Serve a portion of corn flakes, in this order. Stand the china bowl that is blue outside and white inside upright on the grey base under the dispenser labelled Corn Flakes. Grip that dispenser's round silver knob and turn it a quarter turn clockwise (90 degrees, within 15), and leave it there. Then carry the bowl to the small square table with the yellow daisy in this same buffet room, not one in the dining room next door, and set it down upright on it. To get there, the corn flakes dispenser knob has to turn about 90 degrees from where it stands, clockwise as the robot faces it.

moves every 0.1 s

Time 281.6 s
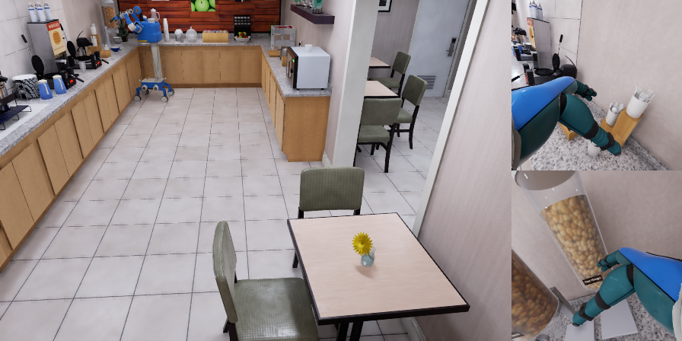C530 R000684999472547416405498530096t515488623i521606624m504606625e000732999 L000684999422558523532505595096t515512623i521394624m504394625e021698999

R501499500 L501499500
B496499500
B485498500
B470495500
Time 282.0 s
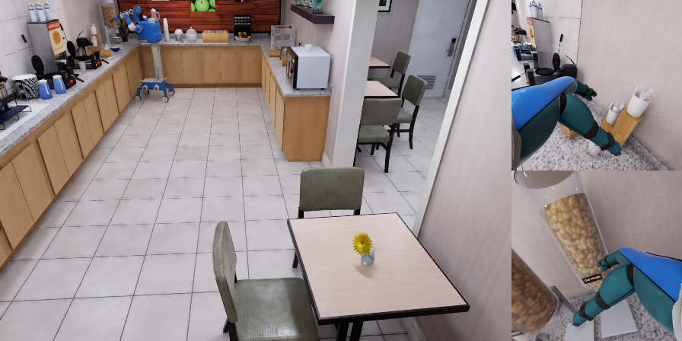C530 R000685999473547416405499530096t515488623i521606624m504606625e000732999 L000685999423559523532505595096t515512623i521394624m504394625e024698999

B457493500
B446491500
B440491500
B437490501
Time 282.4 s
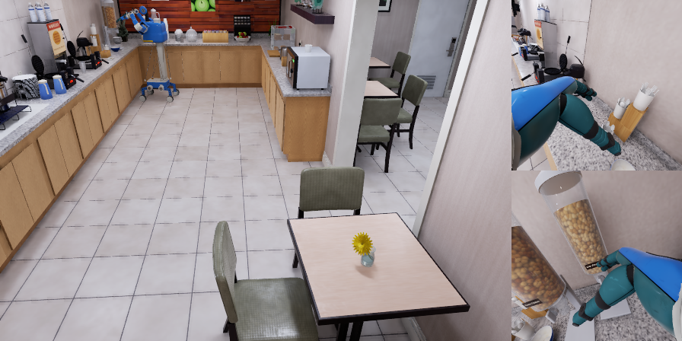C530 R000684999473547416405498530096t515488623i521606624m504606625e005732999 L000684999422558523532505595096t515512623i521394624m504394625e044698999

R501499501 B441491501
B447492500
B459494500
L498500499 B473495500
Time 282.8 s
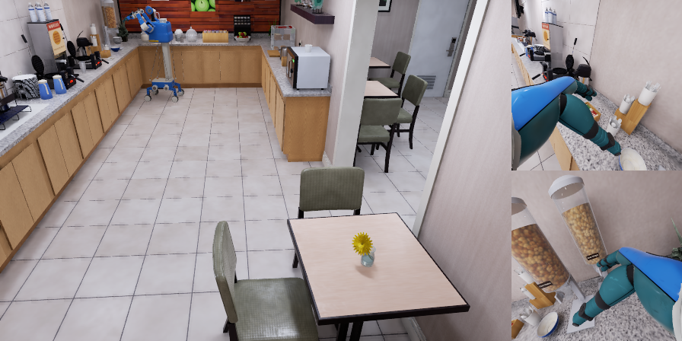C530 R000683999472547416405498530096t515488623i521606624m504606625e027732999 L000684999422558523532505595096t515512623i521394624m504394625e066698999

hold
hold
hold
hold
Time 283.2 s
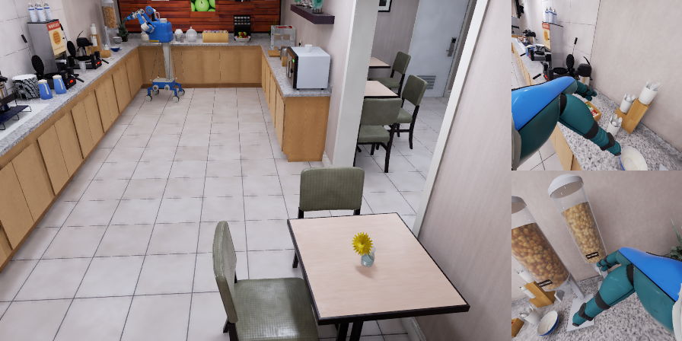C530 R000684999473547416405499530096t515488623i521606624m504606625e030732999 L000684999422559523532505595096t515512623i521394624m504394625e069698999

hold
hold
hold
hold
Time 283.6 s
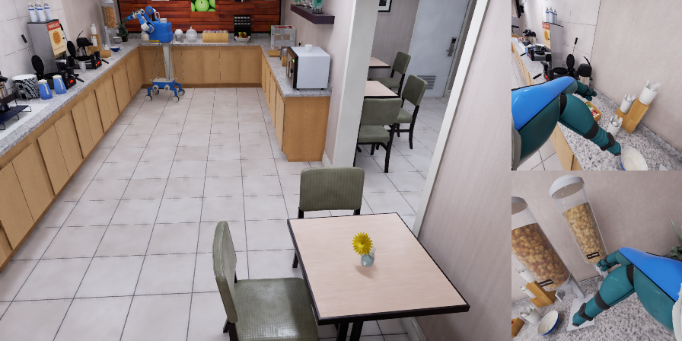C530 R000684999473547416405498530096t515488623i521606624m504606625e030732999 L000684999422558523532505595096t515512623i521394624m504394625e069698999

hold
hold
hold
hold
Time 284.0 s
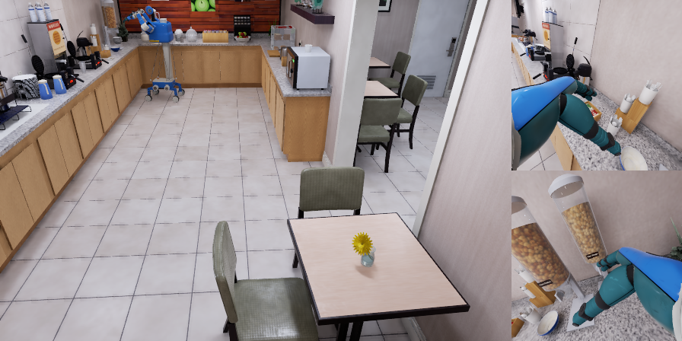C530 R000684999473547416405499530096t515488623i521606624m504606625e030732999 L000684999422559523532505595096t515512623i521394624m504394625e069698999

Le495503499
Le490507498
Le487508498
Le486508498
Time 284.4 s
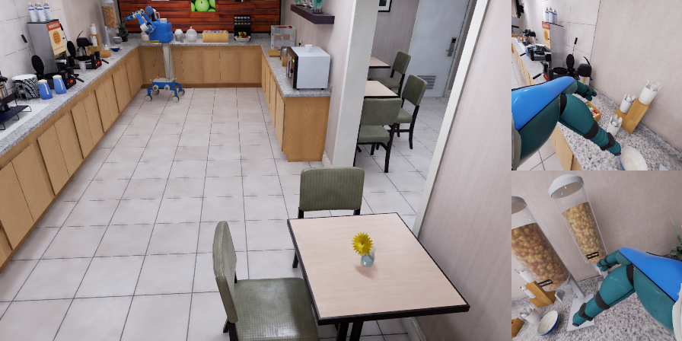C530 R000684999473547416405499530096t515488623i521606624m504606625e030732999 L000684999422558523532505595096t515512623i521394624m504394625e066700999

Le486508498
Le487508498
Le486508499
Le487507499
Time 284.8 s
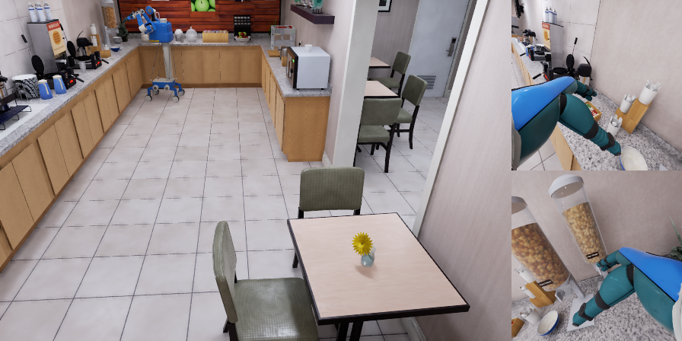C530 R000684999473547416405498530096t515488623i521606624m504606625e030732999 L000684999422559523532505595096t515512623i521394624m504394625e061703999

Le485508499
Le485508499
Le484508500
Lt500498501i500502501m500502500e484508500
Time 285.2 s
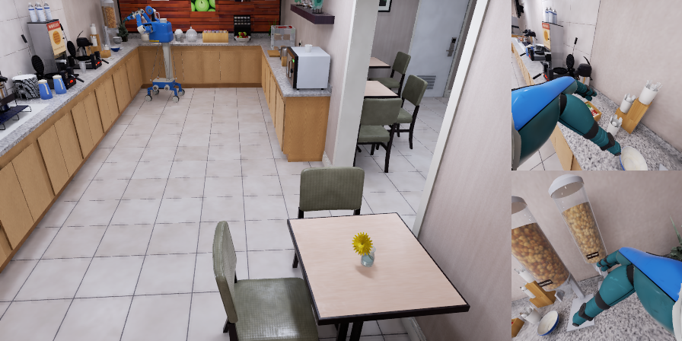C530 R000684999473547416405499530096t515488623i521606624m504606625e030732999 L000684999422559523532505595096t515512623i521394624m504394625e055706999

L496502497499501500500t500489501i500512501m500512500
L488507494497502500500
L478515489495503500500t500487500i500512500m500512500
L469520485493505500500t500488500i500511500m500512500
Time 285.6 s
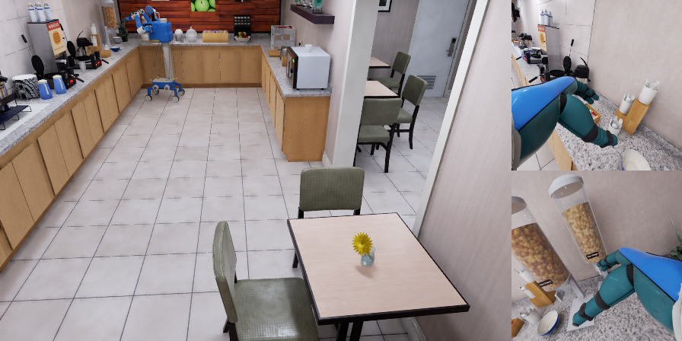C530 R000684999473547416405499530096t515488623i521606624m504606625e030732999 L000688999423560523535509593076t515498624i521409625m504407625e053711999

L462524481491506500500t500487500i500512500m500512500
L457528480489506501500t500486500i500511500m500512500e510518500
L457532484488507501500t500488500i500511500m500512500e510513500
L460537491486509501500t500490500i500512500m500512500e510509500
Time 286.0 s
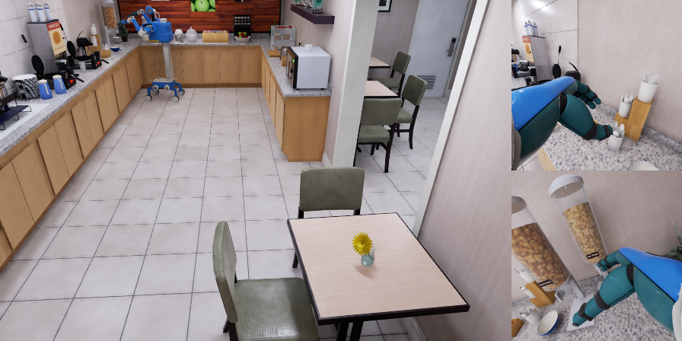C530 R000684999473547416405499530096t515488623i521606624m504606625e030732999 L000699999425563521542521588049t515485624i521421626m504421625e056718999

L466541500485510501500t500492500i500505500m500505500
L471544507484510501500t500498500i500505500m500505500
L476545514483511501500t500497500m500503500
Re500500500 L480546520483511501500t500499500i500503500m500502500e496490500
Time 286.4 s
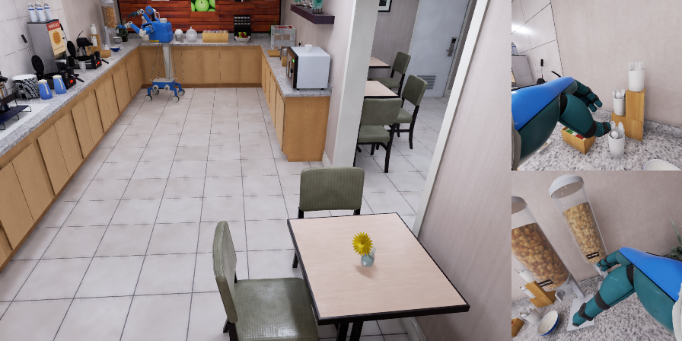C530 R000684999473547416405499530096t515488623i521606624m504606625e030732999 L000718999428567516555541573034t515478624i521430626m504429625e057720999

L485546524483511501500t499500500m500501500e491484500
L488547527483511500500t500497499i500503499m500502499
L491546528484511500500t500499500i500500499m500501500e478493502
Re501499500 L492545529484511500500t500499500i500499500e476522503
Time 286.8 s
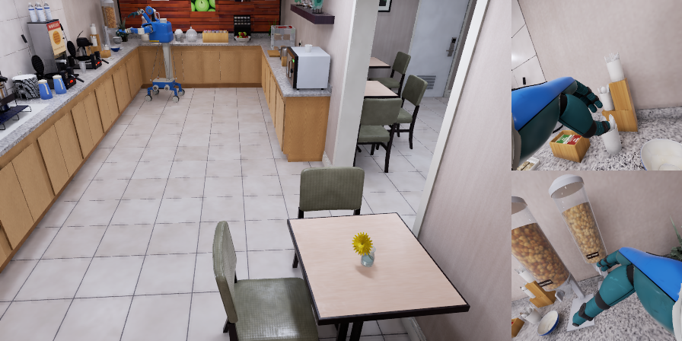C530 R000684999473547416405499530096t515488623i521606624m504606625e030732999 L000737999429570511564556553030t515476624i521431625m504430625e052714999

L493546531484511500500
L493547532484511500500
L494547532483511500500
L494547532483511500500
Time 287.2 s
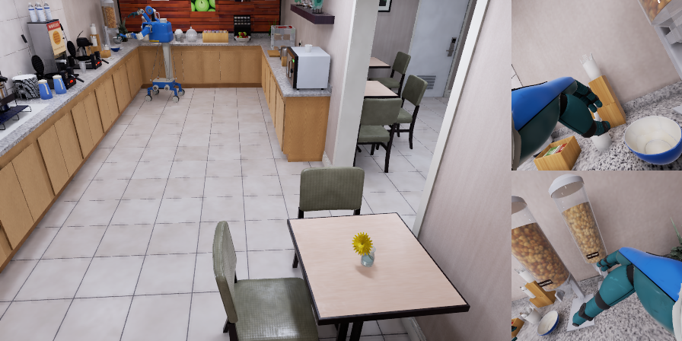C530 R000684999473547416405499530096t515488623i521606624m504606625e030732999 L000756999430572504569566529031t515476624i521430625m504430625e043732999

L494546531484511500500
L495543530485510500500e486532514
L496536526487509500500
L497527519490507500500
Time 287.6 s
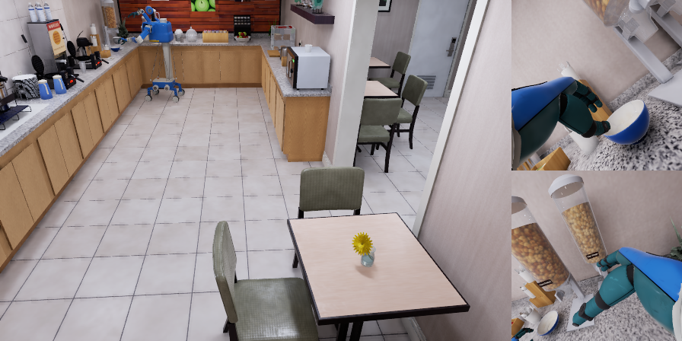C530 R000684999473547416405499530096t515488623i521606624m504606625e030732999 L000771999430572499572569508031t515476624i521430625m504430625e037746999

L499516511494505500500
hold
L501500501
hold
hold
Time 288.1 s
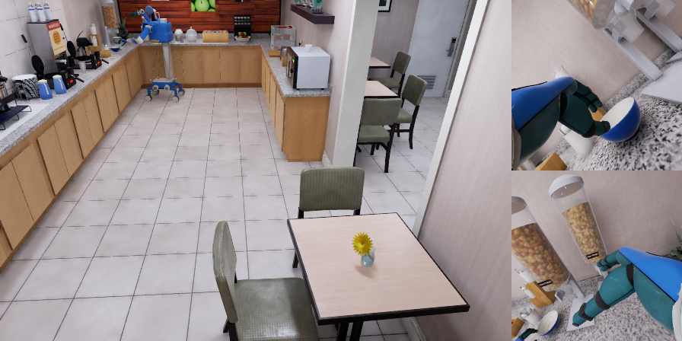C530 R000684999473547416405499530096t515488623i521606624m504606625e030732999 L000776999430572498572570501031t515476624i521430625m504430625e036749999

hold
hold
L502497499
L502497498
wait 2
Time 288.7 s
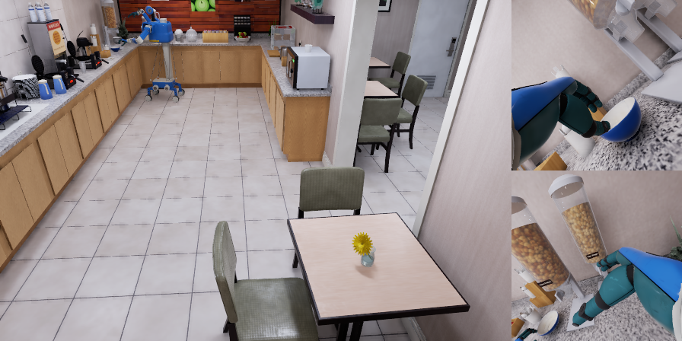C530 R000684999473547416405499530096t515488623i521606624m504606625e030732999 L000775999430572498572570501031t515476624i521430625m504430625e037748999

hold
L498507499
L494516497
L490525496
L487528497e496516509
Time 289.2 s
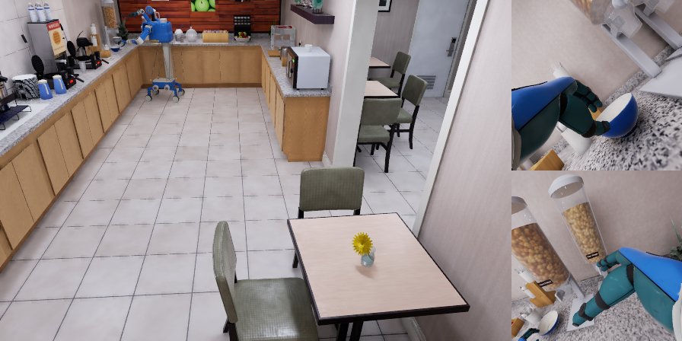C530 R000684999473547416405499530096t515488623i521606624m504606625e030732999 L000781999430572498572570501031t515476624i521430625m504430625e037752999

L488528498e495515510
L490523499
L493516500
L495512500
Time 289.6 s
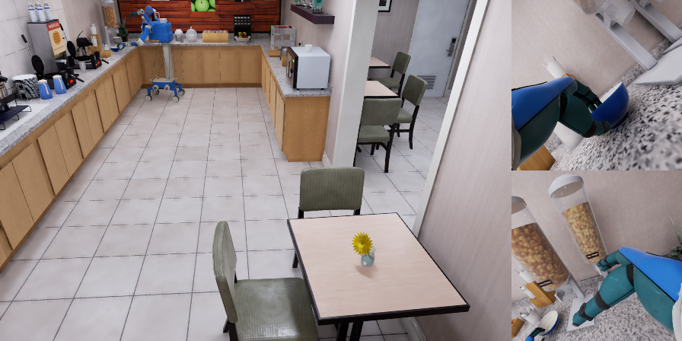C530 R000684999473547416405499530096t515488623i521606624m504606625e030732999 L000790999430572498572570501031t515476624i521430625m504430625e036757999

L497506500
L499502499
hold
hold
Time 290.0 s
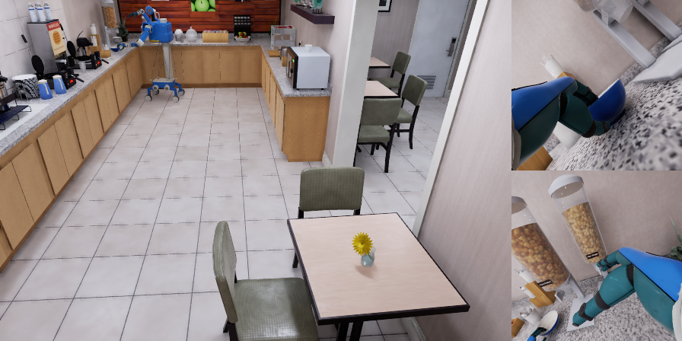C530 R000684999473547416405499530096t515488623i521606624m504606625e030732999 L000793999430572499572570501031t515476624i521430625m504430625e035758999

hold
Lt500495500i500505500m500505500
hold
Li500505500m500505500
Lt500496500i500505500m500505500
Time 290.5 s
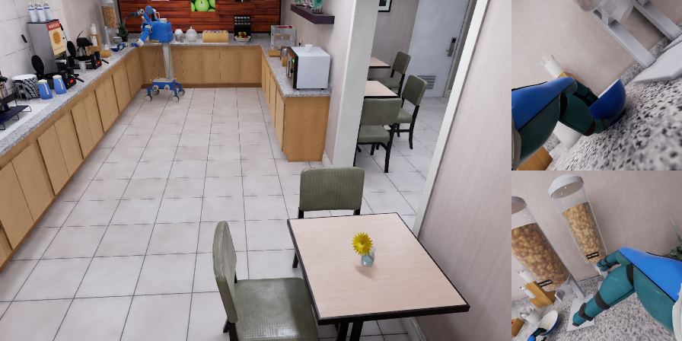C530 R000684999473547416405499530096t515488623i521606624m504606625e030732999 L000793999430572498572570501022t515472624i521435625m504435625e036758999

Lt500496500i500505500m500505500
Lt500496500i500505500m500505500
Lt500496500i500506500m500505500
Lt500496500i500506500m500505500
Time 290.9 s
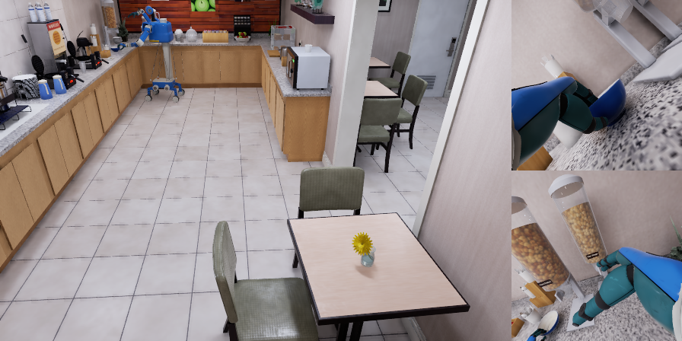C530 R000684999473547416405499530096t515488623i521606624m504606625e030732999 L000793999430572498572570501013t515468624i521440626m504440626e036758999

Lt500496500i500506500m500506500
Lt500496500i500506500m500506500
Lt500496500i500506500m500506500
Lt500499500i500502499m500501499
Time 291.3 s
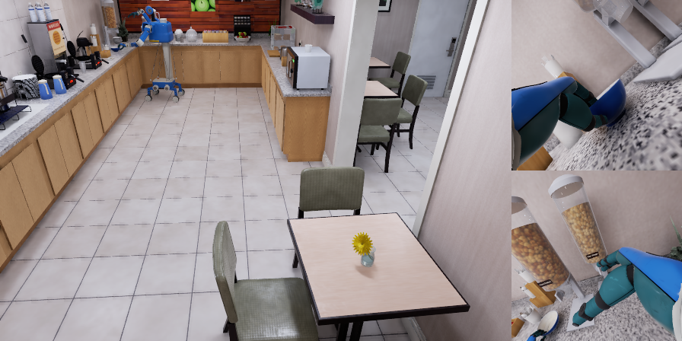C530 R000684999473547416405499530096t515488623i521606624m504606625e030732999 L000793999430572498572570501004t515465625i521445626m504446626e035758999

Lt501492497i499506497m500502498
L501499500t502484494i499509495m500503497
Lt502481493i499511495m500506497
hold
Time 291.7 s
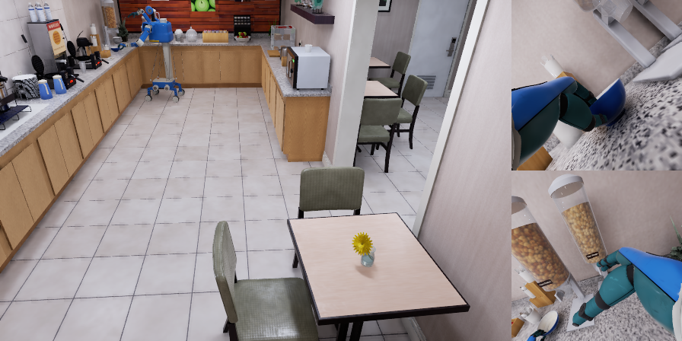C530 R000684999473547416405499530096t515488623i521606624m504606625e030732999 L000793999431572498572569501000t515463624i521448625m504447625e035758999

Lm501506497
hold
L501493500
L501485500
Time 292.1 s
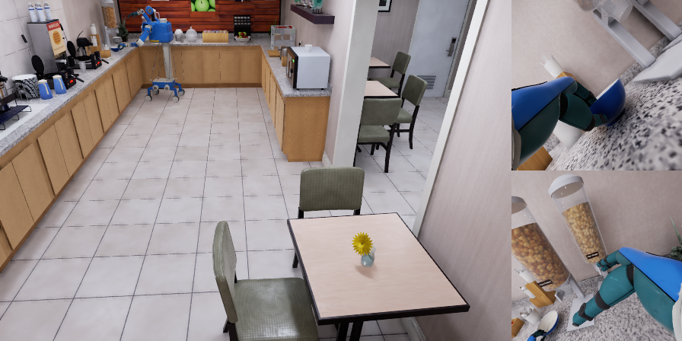C530 R000684999473547416405499530096t515488623i521606624m504606625e030732999 L000793999431572498572569501000t515462624i521448625m505447625e035758999

L501475503
L500467508500501501500
L500467515500502501500e486488498
L499473521500502501500
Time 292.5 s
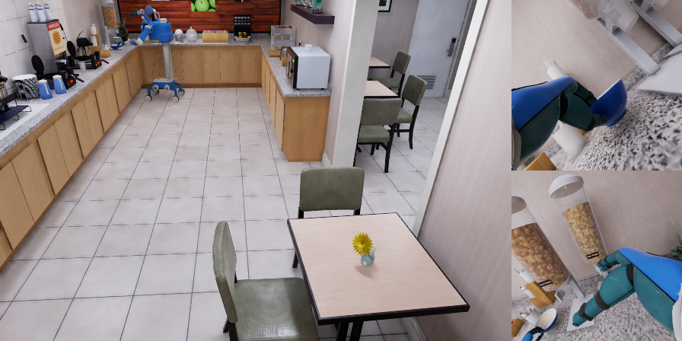C530 R000684999473547416405499530096t515488623i521606624m504606625e030732999 L000784999431572499572569501000t515463624i521448625m505447625e032754999

L500485519500502501500
L501493511
hold
hold
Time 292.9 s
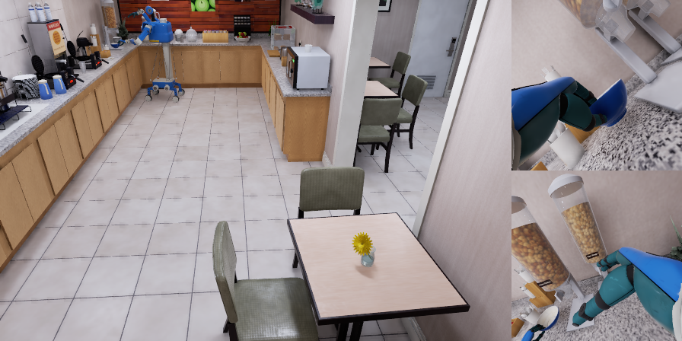C530 R000684999473547416405499530096t515488623i521606624m504606625e030732999 L000779999431572500572569499000t515463624i521448625m505447625e029754999

hold
hold
L500497508500501501500
L499497518500503501500
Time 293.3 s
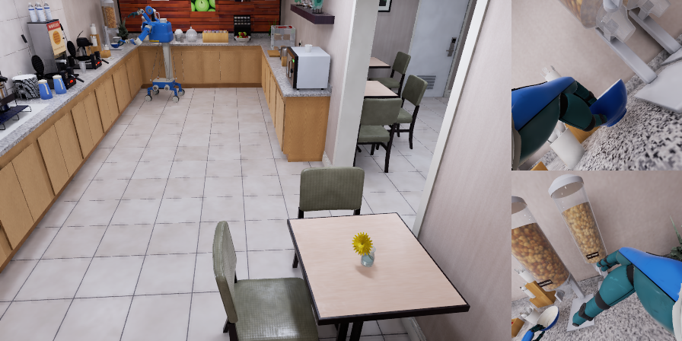C530 R000684999473547416405499530096t515488623i521606624m504606625e030732999 L000779999431572500572569499000t515463624i521448625m505447625e029755999

L497497531500504501500
L496497541500505501500e479514521
L496497549500506501500e474515526
L495496554500507501500e473514529
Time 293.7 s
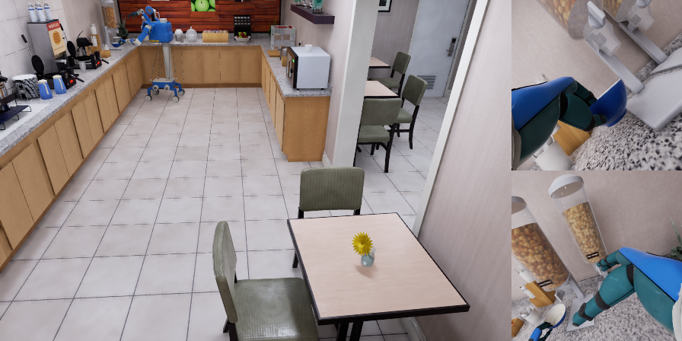C530 R000684999473547416405499530096t515488623i521606624m504606625e030732999 L000779999431572505572570494000t515463624i521448625m505447625e021760999

L494497556501507501500e473515533
L492497555501507501500e473512535
L486500550500507501500
L479502542500506501500
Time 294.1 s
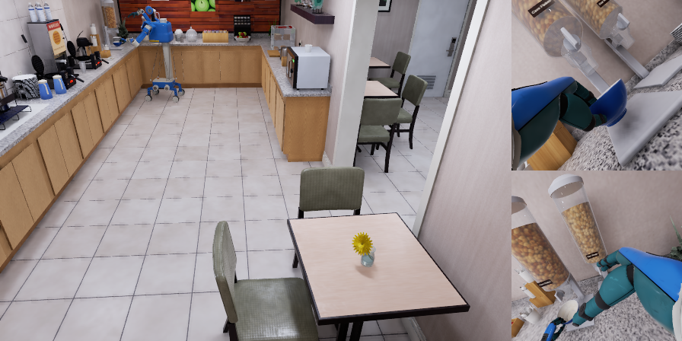C530 R000684999473547416405499530096t515488623i521606624m504606625e030732999 L000779999431572511571570489000t515463624i521448625m505447625e010765999

L474508525
L475513510
L485516500i499509497m500507497
L495513498e500503504
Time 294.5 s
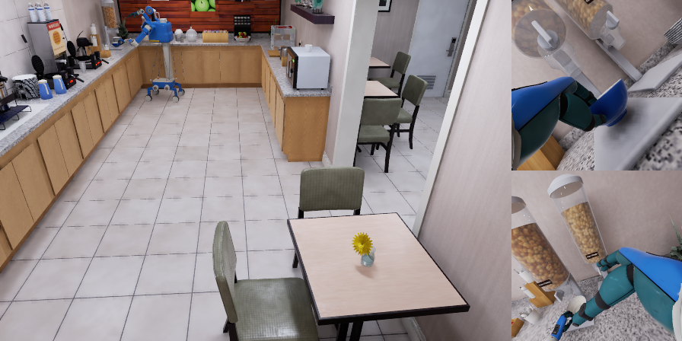C530 R000684999473547416405499530096t515488623i521606624m504606625e030732999 L000785999432572513570570486000t515463624i521448625m505447625e006767999

L501510498
L501507498
Lt504482493
hold
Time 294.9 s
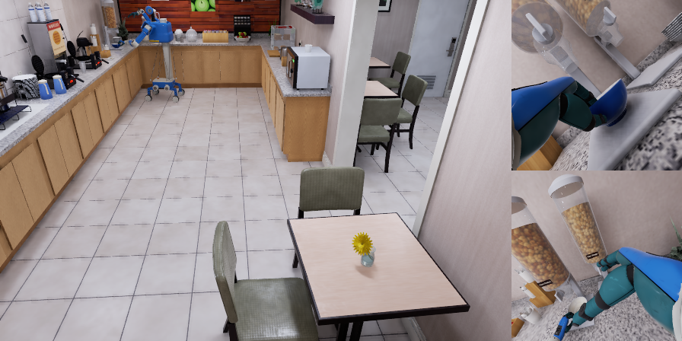C530 R000684999473547416405499530096t515488623i521606624m504606625e030732999 L000789999432572514570570486000t515463624i521448625m505447625e006768999

L502498498
hold
hold
hold
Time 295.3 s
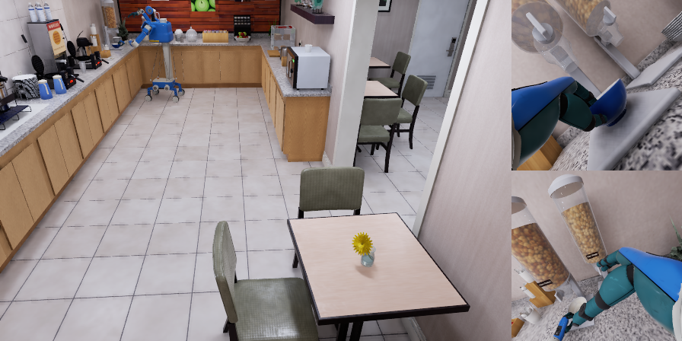C530 R000684999473547416405499530096t515488623i521606624m504606625e030732999 L000789999432572514570570486000t515463624i521448625m505447625e006768999

L501498499t502486495i499507497m500504497
Lt501495499i500502499m500501499
Lt500501500i500499500m500499500
Lt500503500i500497500m500497500
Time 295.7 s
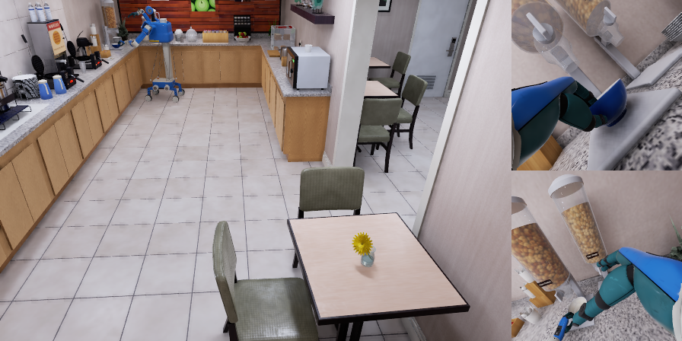C530 R000684999473547416405499530096t515488623i521606624m504606625e030732999 L000789999431571514570570486003t515465624i521447625m505446625e006768999

Lt500505500i500495500m500495500
Lt500515500i500483500m500484500
Lm500487500
Lt500507500i500489500m500490500
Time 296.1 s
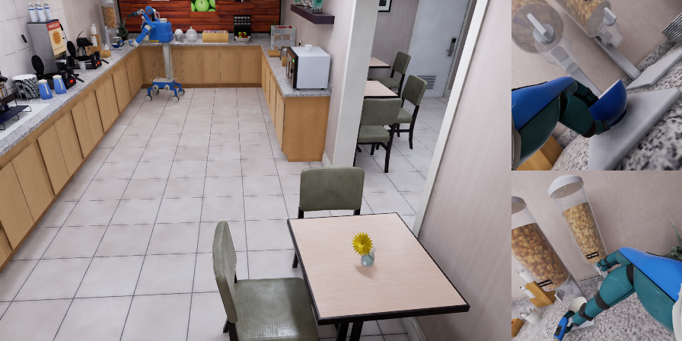C530 R000684999473547416405499530096t515488623i521606624m504606625e030732999 L000789999431571514570570486031t515478624i521432625m505432625e006768999

hold
Lt500498500
L502497499
L505489498
L510479497501500500500
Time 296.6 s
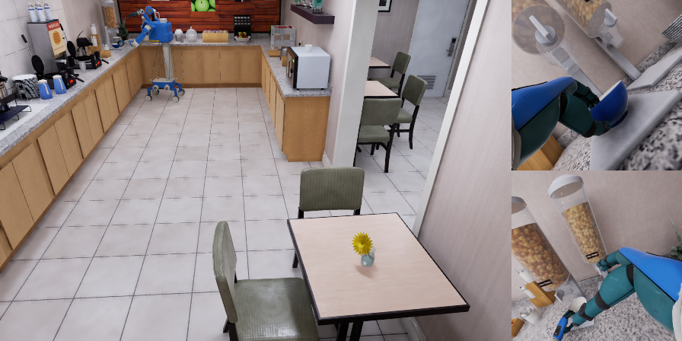C530 R000684999473547416405499530096t515488623i521606624m504606625e030732999 L000786999431571514570570486031t515477624i521431625m505430625e007767999

L515469497503499501500
L518464498507496502500e503498494
L517468499511493504500
L514475501515491506500
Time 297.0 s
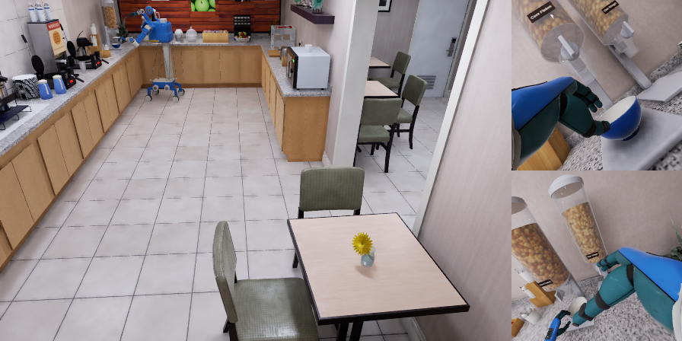C530 R000684999473547416405499530096t515488623i521606624m504606625e030732999 L000774999428567517568573498031t515476624i521430625m505430625e008767999

L513482503517491507500
L512482503518490507500
L512482503517490507500
L511482503517490507500e509517522
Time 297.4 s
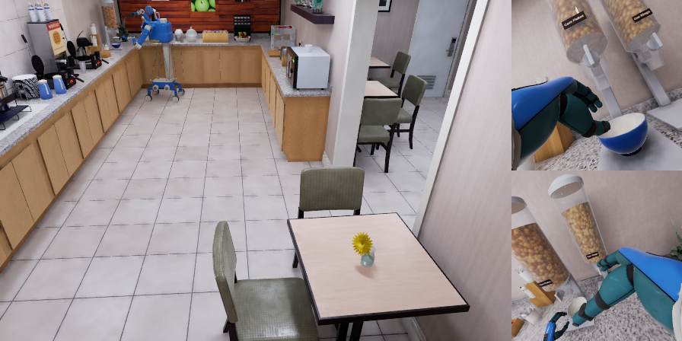C530 R000684999473547416405499530096t515488623i521606624m504606625e030732999 L000768999421557521561577521031t515476624i521430625m505430625e014776999

L512483504517490507500e508516523
L512483504518490507500e508515525
L511483503518490507500e508514526
L510482503517490507500
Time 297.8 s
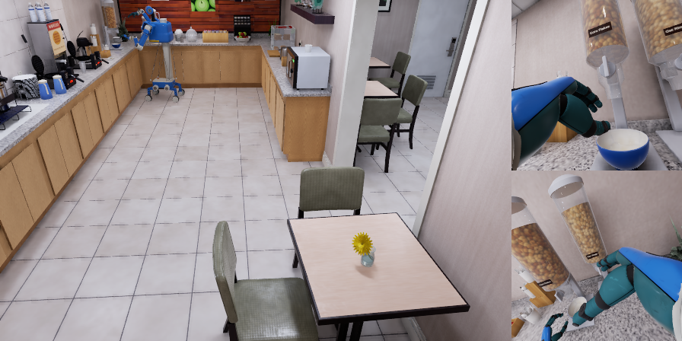C530 R000684999473547416405499530096t515488623i521606624m504606625e030732999 L000760999412542522548572550031t515476624i521430625m505430625e017782999

L509482503517490506500
L508482503517490506500
L506483502518490507500
L504483503517490507500e492499525
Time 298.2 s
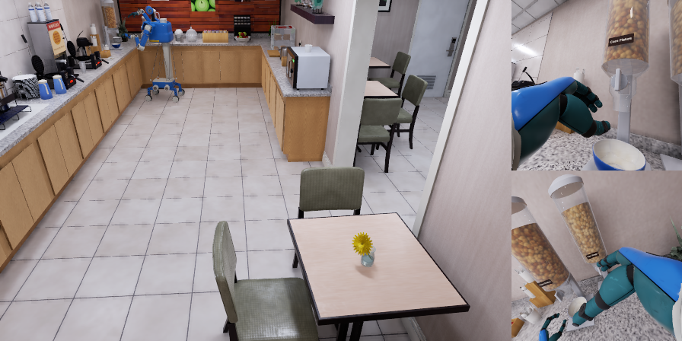C530 R000684999473547416405499530096t515488623i521606624m504606625e030732999 L000753999406530519533561572031t515476624i521430625m505430625e019785999

L503482503517490507500e481490519
L502482503517490506500e475485516
L500482502517490506500e481489521
L500482503518490506500e488493528
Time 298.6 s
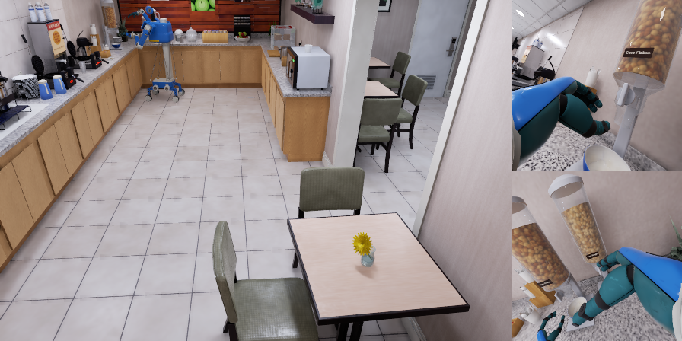C530 R000684999473547416405499530096t515488623i521606624m504606625e030732999 L000746999402518511518545588031t515476624i521430625m505430625e012781999

L500482503518490507500
L500482503517490507500
L500482502517490506500
L499481502517490506500
